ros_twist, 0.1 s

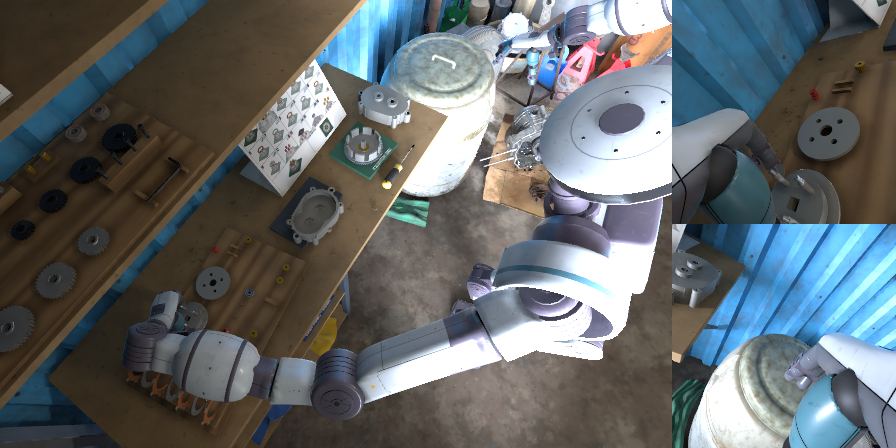R 300 -653 152, -1 0 -100, 94 -35 0, 119, tips 21 -14 152, 30 130 154, 6 130 155. L 884 553 70, 1 0 -100, -72 69 -1, 37, tips 22 -18 153, 22 -97 155, 9 -54 83. Base. Camera 327 560 1185, 23 -37 -90, -89 -45 -5

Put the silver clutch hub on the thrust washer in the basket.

right_twist: {linear: {x: 0.000, y: 0.000, z: 0.000}, angular: {x: 0.00, y: 0.00, z: 0.00}}
right_gripper: {position: 0.119}
right_thumb: {thumb_x: 0.000, thumb_y: 0.000, thumb_z: 0.000}
right_index: {index_x: 0.000, index_y: 0.000, index_z: 0.000}
right_middle: {middle_x: 0.000, middle_y: 0.000, middle_z: 0.000}
left_twist: {linear: {x: 0.000, y: 0.000, z: 0.051}, angular: {x: 0.00, y: 0.00, z: 0.00}}
left_gripper: {position: 0.022}
left_thumb: {thumb_x: 0.000, thumb_y: 0.000, thumb_z: 0.000}
left_index: {index_x: 0.000, index_y: 0.000, index_z: 0.000}
left_middle: {middle_x: 0.000, middle_y: -0.001, middle_z: -0.012}
cmd_vel: {linear: {x: 0.000, y: 0.000}, angular: {z: 0.00}}
